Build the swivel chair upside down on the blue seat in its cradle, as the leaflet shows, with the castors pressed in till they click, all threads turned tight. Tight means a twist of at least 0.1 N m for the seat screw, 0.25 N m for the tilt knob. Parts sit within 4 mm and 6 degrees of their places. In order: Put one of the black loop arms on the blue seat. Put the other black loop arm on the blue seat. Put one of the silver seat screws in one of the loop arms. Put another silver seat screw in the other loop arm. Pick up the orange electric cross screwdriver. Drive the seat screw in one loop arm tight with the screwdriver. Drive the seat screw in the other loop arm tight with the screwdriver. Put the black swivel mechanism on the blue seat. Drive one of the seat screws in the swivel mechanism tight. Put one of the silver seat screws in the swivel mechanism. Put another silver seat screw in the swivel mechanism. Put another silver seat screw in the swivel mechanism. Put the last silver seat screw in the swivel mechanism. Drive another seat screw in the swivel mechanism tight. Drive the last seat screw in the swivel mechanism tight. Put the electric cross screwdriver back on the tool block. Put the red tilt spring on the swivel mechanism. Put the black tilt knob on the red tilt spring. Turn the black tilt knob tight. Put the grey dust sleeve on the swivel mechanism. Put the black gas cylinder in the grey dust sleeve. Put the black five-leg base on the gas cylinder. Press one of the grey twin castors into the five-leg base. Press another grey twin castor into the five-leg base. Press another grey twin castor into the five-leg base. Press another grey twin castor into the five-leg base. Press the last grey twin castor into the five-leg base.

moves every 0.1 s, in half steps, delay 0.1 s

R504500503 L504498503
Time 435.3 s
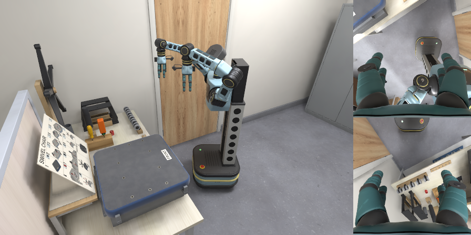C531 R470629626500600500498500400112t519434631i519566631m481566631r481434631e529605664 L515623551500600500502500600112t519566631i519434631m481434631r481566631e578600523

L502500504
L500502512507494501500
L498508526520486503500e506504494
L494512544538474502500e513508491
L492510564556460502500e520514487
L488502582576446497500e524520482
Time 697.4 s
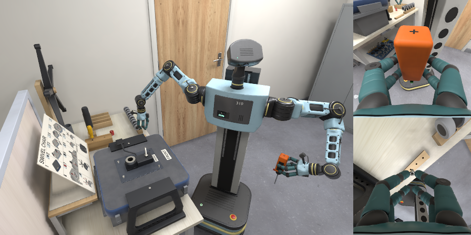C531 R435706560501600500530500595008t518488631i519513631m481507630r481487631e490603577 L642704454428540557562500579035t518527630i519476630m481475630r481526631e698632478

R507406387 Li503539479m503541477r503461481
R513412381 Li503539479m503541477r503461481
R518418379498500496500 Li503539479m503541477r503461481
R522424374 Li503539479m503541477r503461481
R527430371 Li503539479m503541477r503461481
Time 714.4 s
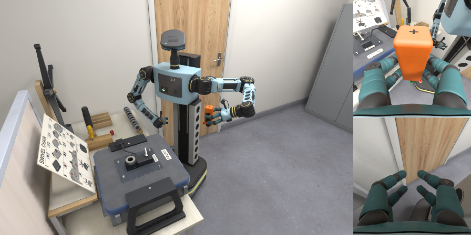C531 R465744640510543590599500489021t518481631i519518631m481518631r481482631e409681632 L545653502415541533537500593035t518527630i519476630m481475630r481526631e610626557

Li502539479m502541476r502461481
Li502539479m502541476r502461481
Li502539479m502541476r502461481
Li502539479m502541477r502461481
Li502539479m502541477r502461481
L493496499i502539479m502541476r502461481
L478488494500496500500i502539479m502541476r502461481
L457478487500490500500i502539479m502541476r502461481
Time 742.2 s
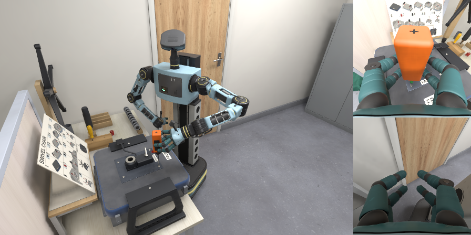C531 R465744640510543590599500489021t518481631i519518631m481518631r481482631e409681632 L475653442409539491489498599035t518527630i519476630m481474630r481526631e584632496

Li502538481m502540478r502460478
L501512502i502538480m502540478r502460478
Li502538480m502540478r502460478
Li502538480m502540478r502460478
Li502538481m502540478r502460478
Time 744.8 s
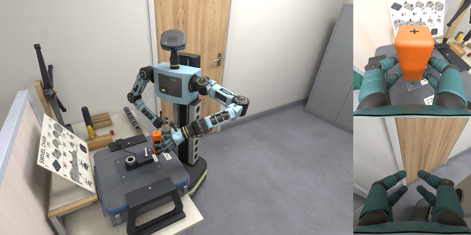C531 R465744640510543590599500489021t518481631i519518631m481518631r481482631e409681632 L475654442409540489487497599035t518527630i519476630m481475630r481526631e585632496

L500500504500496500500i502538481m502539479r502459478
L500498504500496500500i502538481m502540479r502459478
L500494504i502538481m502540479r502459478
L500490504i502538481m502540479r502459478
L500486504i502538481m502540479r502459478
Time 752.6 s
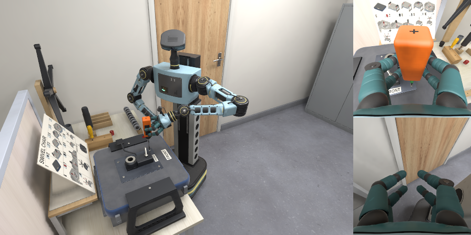C531 R465744640510543590599500489021t518481631i519518631m481518631r481482631e409681632 L459654475411540479476499597035t518527630i519476630m481475630r481526631e584632496

Li502538481m502540479r502459478
Li502538481m502540479r502459478
Li502538480m502539479r502459477
Li502538480m502539479r502458477
Li502538480m502539479r502458477
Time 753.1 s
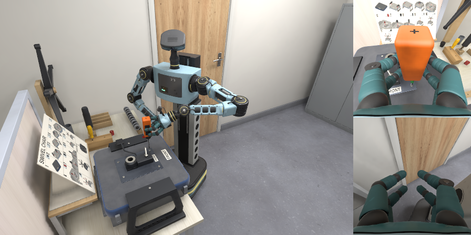C531 R465744640510543590599500489021t518481631i519518631m481518631r481482631e409681632 L459654475411540478475498597035t518527630i519476630m481475629r481527631e584632496

Li502538481m502539479r502458477
Li502538481m502539479r502458477
Li502538481m502539479r502458477
Li502538481m502539480r502458477
Li502538481m502539480r502458477
Li502538481m502539479r502458477
Li502538481m502539479r502458477
Li502538481m502539480r502458477
Li502538481m502539480r502458477
L501508502501502497500i502538481m502539480r502458477
L501506502501500497500i502538481m502539480r502458477
L499502503501496497500i502538481m502539480r502458477
L499500503499494498500i502538481m502539479r502458477
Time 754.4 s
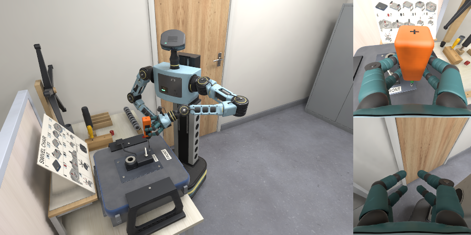C531 R465744640510543590599500489021t518481631i519518631m481518631r481482631e409681632 L459654475411540477474498596035t518527630i519476630m481475630r481526631e584632496

L499498503i502538481m502539479r502458477
L499494503500498500500i502538481m502539479r502459477
L501490502i502538481m502540479r502459477
L501488502i502538481m502540479r502459477
L502478504i502538481m502540479r502459477
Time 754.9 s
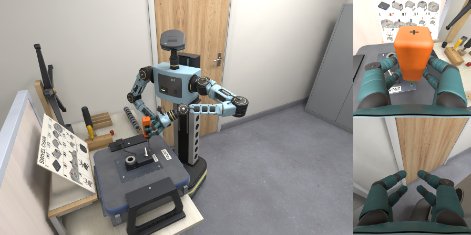C531 R464744640510543590599500489021t518481631i519518631m481518631r481482631e409681632 L459653474412540475471498596035t518527630i519476630m481475630r481526631e583632496

L503470505i502538481m502540479r502459478
L502460504500502500500i502538481m502540479r502459478
L502452504500506500500i502538481m502540479r502459478
L504452503499510498500i502538481m502540479r502459478
L507456505499512498500i502538481m502540479r502459478
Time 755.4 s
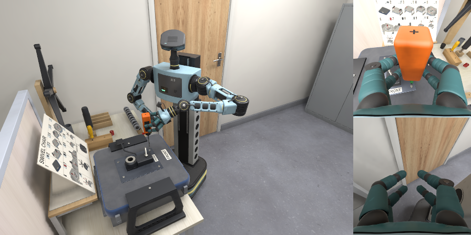C531 R465744640510543590599500489021t518481631i519518631m481518631r481482631e409681632 L459645475412541478475498597035t518527630i519476630m481475630r481526631e584630495

L507466505500510500500i502538481m502540479r502459478
Li502538481m502540479r502459478
L504490503i502538481m502540479r502459478
Li502538481m502540479r502459478
Li502538481m502540479r502459478
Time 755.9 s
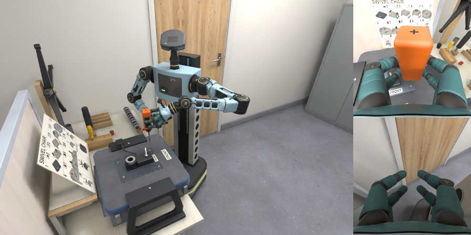C531 R465744640510543590599500489021t518481631i519518631m481518631r481482631e409681632 L460642475411541481478498598035t518527630i519476630m481475630r481526631e584628496

Li502538481m502540479r502459478
Li502538480m502540478r502459477
Li502538480m502540478r502459477
Li502538481m502540479r502459478
Li502538481m502540479r502459478
Li502538481m502540479r502459478
Li502538480m502540478r502459477
L499498503i502538480m502540478r502459477
Li502538481m502540479r502459478
Li502538481m502540479r502459478
Li502538481m502540479r502459478
L500498504i502538480m502540478r502459477
Li502538480m502540478r502459477
Li502538481m502540479r502459478
Li502538481m502540479r502459478 B500500499
Li502538481m502540479r502459478 B499499493
Li502538480m502540478r502459477 B498497484
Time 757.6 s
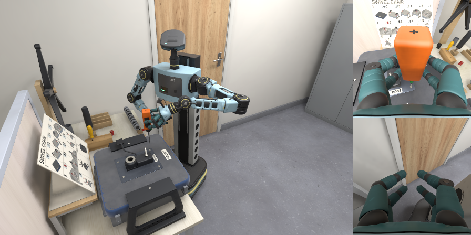C531 R465744640511543590599500488021t518481631i519518631m481518631r481482631e409681633 L459642476411541482479498598035t518527630i519476630m481475630r481526631e584628495

Li502538480m502540478r502459477 B496495473
Li502538481m501540479r502459478 B494494462
Li502538481m501540479r501459478 B493493453
Li502538481m501540479r501459478 B492491445
L501498502i501538480m501540478r501459477 B491490437
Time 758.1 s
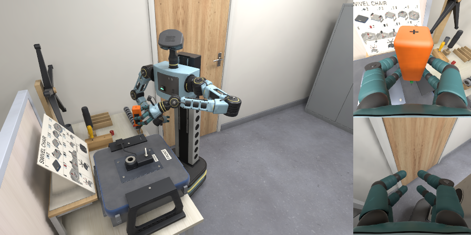C531 R471744650524543587597500474021t518481631i519518631m481518631r481482631e414681651 L441642488409541495494498600035t518527630i519476630m481475630r481526631e567628489

Li501538480m501540478r501459477 B490489431
Li501538481m501540479r501459478 B489489426
Li501538481m501540479r501459478 B489488422
Li501538481m501540479r501459478 B488488419
Li501538480m501540478r501459477 B488487419
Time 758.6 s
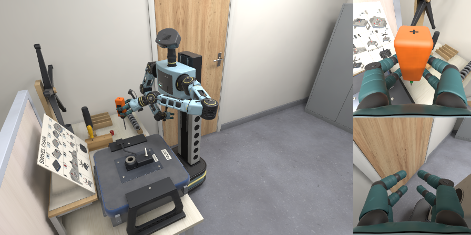C531 R487744666549543576584500446021t518481631i519518631m481518631r481482631e431681681 L409642521412541523524498597035t518527630i519476630m481475630r481526631e533628484

Li501538480m501540478r501459477 B488487419
Li501538481m501540479r501459478 B488488421
Li501538481m501540479r501459478 B489489424
Li501538481m501540479r501459478 B490489430
Li501538480m501540478r501459477 B491489436
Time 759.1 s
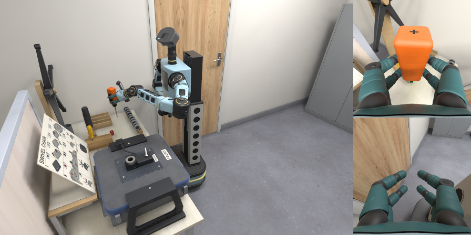C531 R506744676568543559566500424021t518481631i519518631m481518631r481482631e457681707 L390642558422541547550498586035t518527630i519476630m481475630r481526631e498628488

Li501538480m501540478r501459477 B491491443
Li501538481m501540479r501459478 B493492451
Li501538481m501540479r501459478 B494494460
Li501538481m501540479r501459478 B496495470
Li501538480m501540478r501459477 B497497480
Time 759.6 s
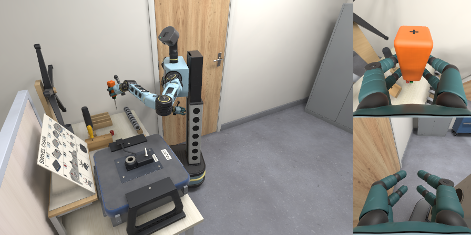C531 R516744679576543548554500416021t518481631i519518631m481518631r481482631e475681718 L385642580429541558562498578035t518527630i519476630m481475630r481526631e479628496

Li501538480m501540478r501459477 B499498490
Li501538481m501540479r501459478
Li501538481m501540479r501459478
Li501538481m501540479r501459478
Li501539480m501540478r501459477
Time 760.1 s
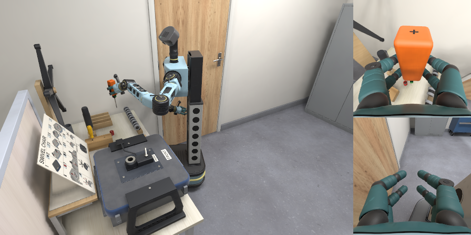C531 R517744680577543547552500415021t518481631i519518631m481518631r481482631e477681719 L384642582430541559564498577035t518527630i519476630m481475630r481526631e477628497

Li501539480m501540478r501459477
Li501538480m501540478r501459477
Li501538481m501540479r501459478
Li501538481m501540479r501459478
Li501539480m501540478r501459477
Li501539480m501540478r501459477
Li501538480m501540478r501459477
Li501538481m501540479r501459478
L503498501i501538481m501540479r501459478
L496510493500504500500i501539480m501540478r501459477
L486524483500508500500i501539480m501540478r501459477
L472546465500514500500i501538480m501540478r501459477
L461564453500520500500i501538481m501540479r501459478
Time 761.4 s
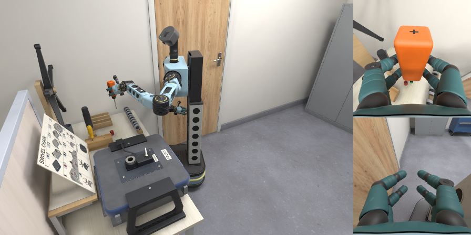C531 R518744680577543547552500415021t518481631i519518631m481518631r481482631e477681719 L382647579434541563568498573035t518527630i519476630m481475630r481526631e477629497

L450580443500524500500i501538481m501540479r501459478
L445588437501528502500i501539480m501540478r501459477
L440590432501530502500i501539480m501540479r501459478
L438592433501530502500
L438590436501530502500
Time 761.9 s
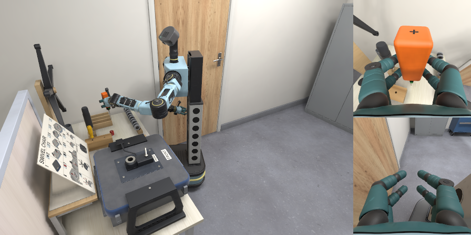C531 R517744680577543547552500415021t518481631i519518631m481518631r481482631e477681719 L371664567447541574580497560035t518527630i519476630m481475630r481526631e472637499

L440590440499528503500
L447584449499526503500
L457576460499522503500
L472562474498518501500
L485546485498512501500
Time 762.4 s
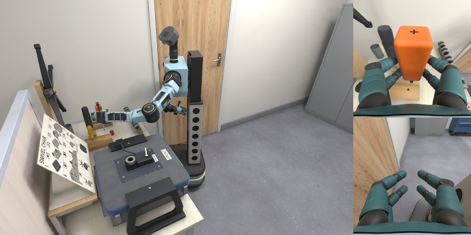C531 R517744680577543547552500415021t518481631i519518631m481518631r481482631e477681719 L360681557461540583590498544035t518527630i519476630m481475630r481526631e458649510

L494528494498508501500
hold
L501502502
hold
hold
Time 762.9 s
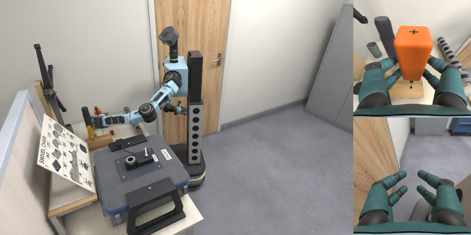C531 R518744680577543547552500415021t518481631i519518631m481518631r481482631e477681719 L359685556464540584591498540035t518527630i519476630m481475630r481526631e455650513

hold
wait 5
L504504498
L503510494
L503516494
L502516495
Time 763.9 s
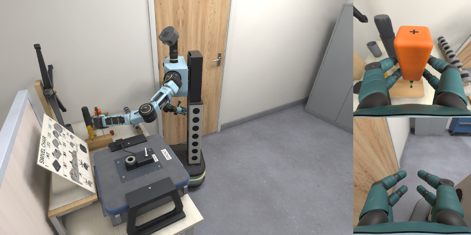C531 R518744680577543547552500415021t518481631i519518631m481518631r481482631e477681719 L359686555464540584591498540035t518527630i519476630m481475630r481526631e455651513

L503516496
L502514499
L503514501
L503516501
L503522501
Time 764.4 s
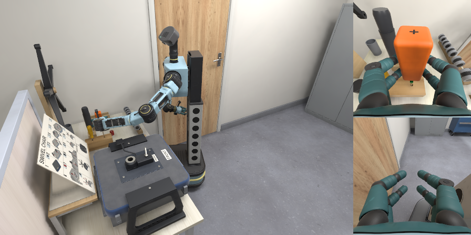C531 R517744680577543547552500415021t518481631i519518631m481518631r481482631e477681719 L359690555464540584591498540035t518527630i519476630m481475630r481526631e454652514

L503530501
L503538501
L503542501
L503542501e487510518
L503540501e486508517
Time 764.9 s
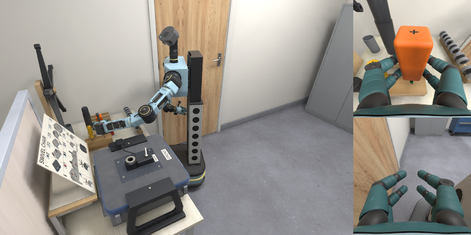C531 R517744680577543547552500415021t518481631i519518631m481518631r481482631e477681719 L360698555464540584592498540035t518527630i519476630m481475630r481526631e453655517

L503534501
L503526501
L503520501
L503516501
L503510501
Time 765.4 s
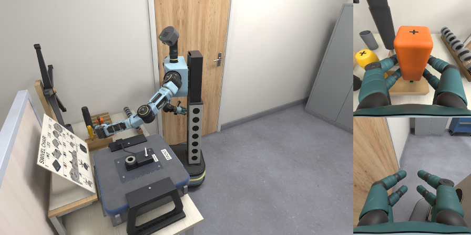C531 R517744680577543547552500415021t518481631i519518631m481518631r481482631e477681719 L360705555464540584591498540035t518527630i519476630m481475630r481526631e451657520

hold
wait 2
L501498502t501479494i501531487m501532486r501468486
Lt500493498i500511497m500512497r500488497
Lt500501500i500499500m500499500r500501500
L503496501t499503500i500497500m500497500r500503500
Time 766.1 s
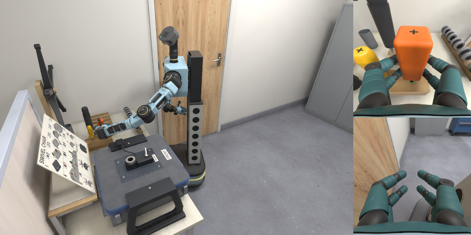C531 R517744680577543547552500415021t518481631i519518631m481518631r481482631e477681719 L359706555464540584591498540037t518528630i519475630m481474630r481527631e451657521

Lt500505500i500495500m500495500r500505500
Lt500515500i500484500m500485500r500515500
Lt501513501i500485501
Lt501508501i500489501m500490501r500510500
hold
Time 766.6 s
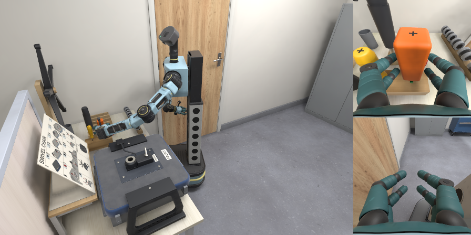C531 R518744680577543547552500415021t518481631i519518631m481518631r481482631e477681719 L360705555464540584591498540067t518542631i519459631m481459631r481541631e451657521

Lr500501500
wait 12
R496510500497498504500t500489500i500511500m500512500r500488500 L508488482t500498500i500504500m500504500r500496500
R490520499497498506500t500485500i500515500m500516500r500485500 L518480463t500488499i500519498m500519498r500480498
R487526498495498507500 L526470443t500497500i500505500m500505500r500494500
R489524497495498507500 L533466436496500497500t500484498i500522496m500522496r500478496
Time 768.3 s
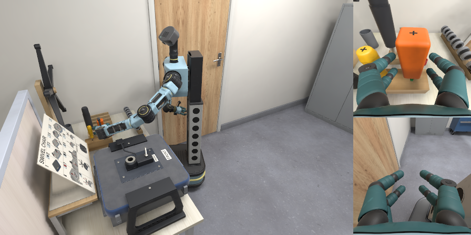C531 R516746680576545547553500415042t518470632i519528632m481528631r481472631e477681718 L361703551464540584591498541053t519536631i519467631m481467631r481533631e453656518

Rm500503500 L549458432488502495500t500503500i500493500m500494500r500507500
L567454436479504491500
R500504500499500503500 L594450446474506489500i500488501
R501502502 L615450460474506489500
L633452477476508490500e615414428
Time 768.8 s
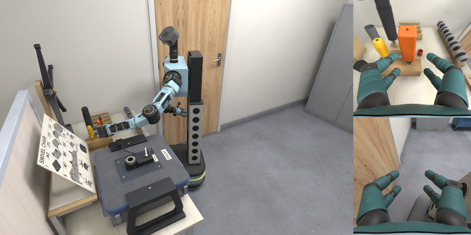C531 R515748679574548547554500416050t518467631i519533632m481533631r481467631e476681718 L373695538467551579592499540058t519537631i519463631m481464631r481536631e468647504

L640458489479510491500
L644464501482510492500
L645470507485512493500
L647478515487512493500
L646484521490514494500
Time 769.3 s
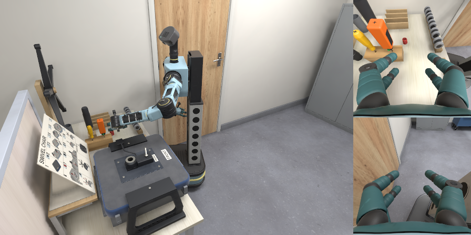C531 R515748679574548547553500416050t518467631i519533632m481533631r481467631e476681718 L402688536473564572594500535059t519538631i519463631m481463631r481537631e491626495

L645490528493514495500
L644496530495516496500
L643506536498516496500
L640516540500518500500
L635526547503518501500
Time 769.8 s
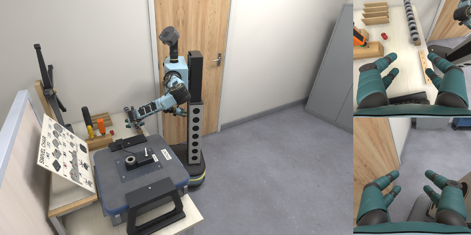C531 R515748679574548547553500416050t518467631i519533632m481533631r481467631e476681718 L431687541481569570596500526059t519538631i519463631m481463631r481537631e507608498

L631534551504520500500
L625546557507520501500
L619554560509522500500
L612562562510522501500
L602564561510522501500
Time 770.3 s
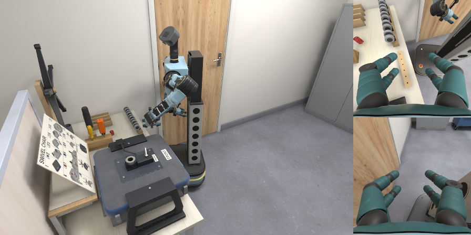C531 R515748679574548547553500416050t518467631i519533632m481533631r481467631e476681718 L457696552490566575599500513059t519538631i519463631m481463631r481537631e513603501

L585562556509520500500
L570554548509518500500
L551540536506512499500
L534526525504508500500
L519514514
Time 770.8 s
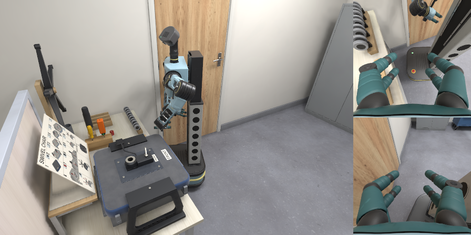C531 R515748679574548547553500416050t518467631i519533632m481533631r481467631e476681718 L473707562498561580600500502059t519538631i519463631m481463631r481537631e509610498

L508506507
hold
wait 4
L498500501
hold
hold
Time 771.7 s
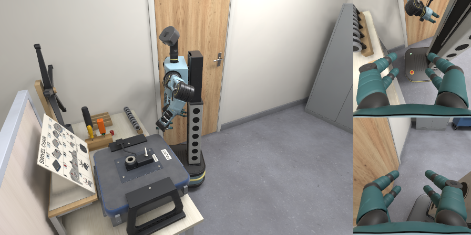C531 R515748679574548547553500416050t518467631i519533632m481533631r481467631e476681718 L474708563499560580600500500059t519538631i519463631m481463631r481537631e508611498

hold
R500498500
R500490500e500490500 L501490502e500492500
R500474500e500474500 L501474502e500476500
R501456502e500458500 L501454502e503456501
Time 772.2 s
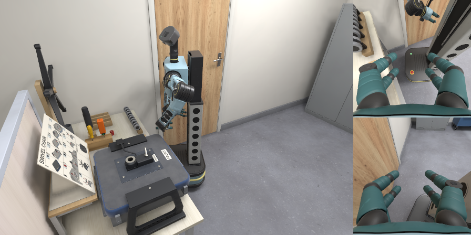C531 R515747679574548547553500416050t518467631i519533632m481533631r481467631e476680718 L474707563499560580600500500059t519538631i519463631m481463631r481537631e508609498

R501440502e500446504 L501438502e504442503
R501436502e500442504 L500434500e504438503
R501438502e499442503 L500438500e503440501
R500442500e500444500 L500442500e500444500
R500450500e501446497 L501448502e497450499
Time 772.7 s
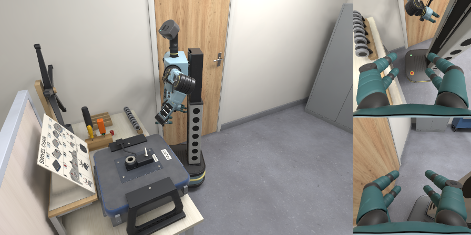C531 R515734679574548547553500416050t518467631i519533632m481533631r481467631e476668719 L474694563499560580600500500059t519538631i519463631m481463631r481537631e509597498

R500462500e501452493 L501462502e493460495
hold
hold
hold
hold
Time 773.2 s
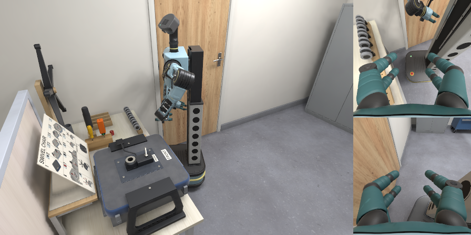C531 R515730679574548547554500416050t518467631i519533632m481533631r481467631e476662718 L474690563499560580600500500059t519538631i519463631m481463631r481537631e508592497

hold
B500504505
B500513514
B501523527
B501533538
B500543549
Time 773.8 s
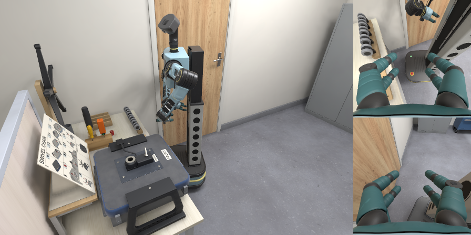C531 R512730671570548552559500420050t518467631i519533632m481533631r481467631e470662707 L479690553494560579600500508059t519538631i519463631m481463631r481537631e518592489

B500550557
B500556564
B499560569
B498562571
B499562571
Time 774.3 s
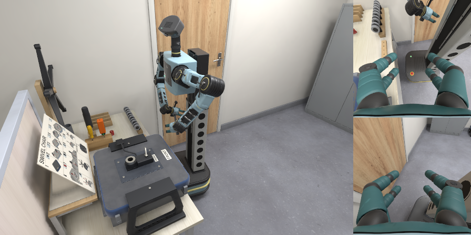C531 R505730644558548566575500434050t518467631i519533632m481533631r481467631e456662666 L498690522477560576596500529059t519538631i519463631m481463631r481537631e554592466

B499560569
B499556565
B499550559
B500543550
B501535540
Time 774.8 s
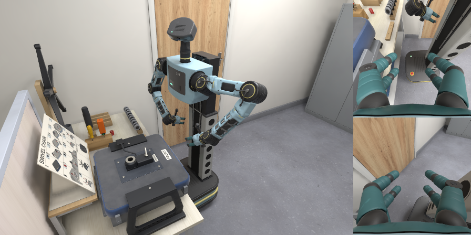C531 R505730614540548578589500454050t518467631i519533632m481533631r481467631e452662625 L527690493459560569586500551059t519538631i519463631m481463631r481537631e593592453

B501526529
B500515517
hold
hold
hold
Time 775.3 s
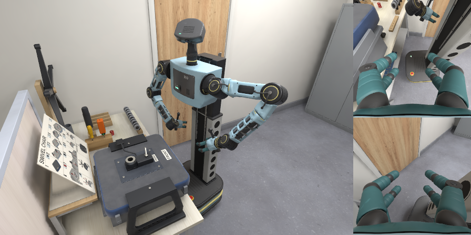C531 R506730604534548581592500461050t518467631i519533632m481533631r481467631e452662615 L538690486454560566582500557059t519538631i519463631m481463631r481537631e603592451

hold
L503500496
hold
hold
hold
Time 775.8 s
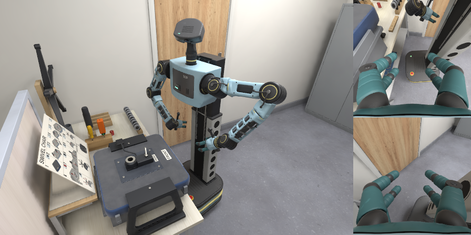C531 R506730605535548580592500460050t518467631i519533632m481533631r481467631e452662615 L537690486454560566582500557059t519538631i519463631m481463631r481537631e603592451

R482494501496498502500
R461488499495496503500
R432480496489494504500
R408472494485492506500
R387466493481490506500
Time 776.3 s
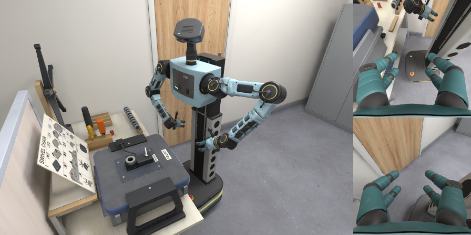C531 R497727604531553579593500463050t518467631i519533632m481533631r481467631e447658617 L537690486454560566582500557059t519538631i519463631m481463631r481537631e603592451

R374462494481488506500
R368462492479486507500
R365462492480486509500
R363462491477486508500
R363464491477486508500
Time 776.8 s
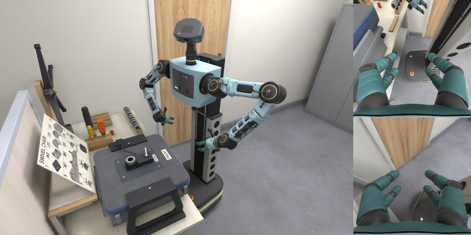C531 R470719602522566572596500471050t518467631i519533632m481533631r481467631e435644624 L537690486454560566582500557059t519538631i519463631m481463631r481537631e603592451

R364466493477486508500
R364468493477486508500
R362470494476486506500
R361472492476486506500
R363474491475486505500
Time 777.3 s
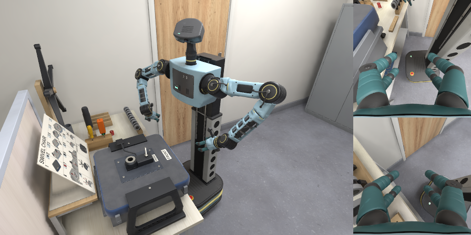C531 R444714600514577562598499479050t518467631i519533632m481533631r481467631e430629631 L537690486454560566582500557059t519538631i519463631m481463631r481537631e603592451

R362478489475486505500
R360482490473488505500
R360486490473488505500
R360490490473488505500
R360494490473488505500
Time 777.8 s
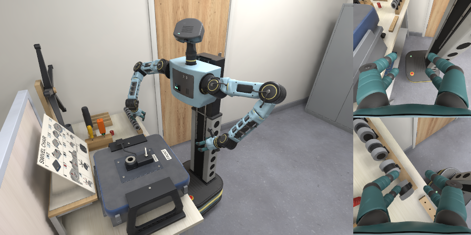C531 R415710597507588548599499488050t518467631i519533632m481533631r481467631e429621633 L537690486454560566582500557059t519538631i519463631m481463631r481537631e603592451

R360502490471488505500
R360508490471488505500
R362516489468488504500
R364524488468488504500
R368534488465488503500
